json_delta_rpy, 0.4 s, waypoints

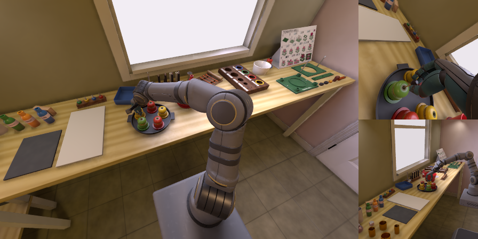R 526 152 124, 0 1 -100, 95 30 0, 13, tips 12 26 104, 20 52 105, 5 52 105. Base. Camera 12 131 613, 61 -24 -76, -36 -93 0

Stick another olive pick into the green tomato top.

{"arm": {"position": {"x": 0.7, "y": 0.2, "z": 11.6}, "grip": 0.33, "thumb": {"thumb_x": 1.0, "thumb_y": -6.6, "thumb_z": 0.0}, "index": {"index_x": 0.0, "index_y": 6.7, "index_z": 0.0}, "middle": {"middle_x": 0.0, "middle_y": 7.8, "middle_z": 0.0}}, "base": {"forward": 0.0, "left": 0.1, "turn_left": 0.0}}
